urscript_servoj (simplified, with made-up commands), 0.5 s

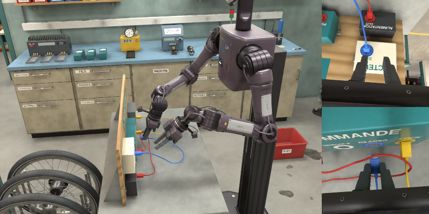R joints 32 17 -51 82 -45 -69 98, 545 -41 74, 42 -3 -91, -8 -100 0, 17. L joints -9 14 16 123 -48 -57 43, 520 276 234, 75 -6 -66, 8 100 1, 29. Torso joints 924. Base. Camera 652 1341 974, -13 -88 -46, -99 16 -3
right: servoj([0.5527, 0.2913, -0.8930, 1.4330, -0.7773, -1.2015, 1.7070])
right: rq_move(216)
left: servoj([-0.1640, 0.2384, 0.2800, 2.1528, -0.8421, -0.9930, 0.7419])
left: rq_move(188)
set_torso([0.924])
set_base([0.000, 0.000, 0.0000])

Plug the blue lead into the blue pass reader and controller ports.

right: servoj([0.5478, 0.2950, -0.8901, 1.4413, -0.7806, -1.2044, 1.7089])
right: rq_move(255)
set_base([0.000, 0.000, -0.0001])
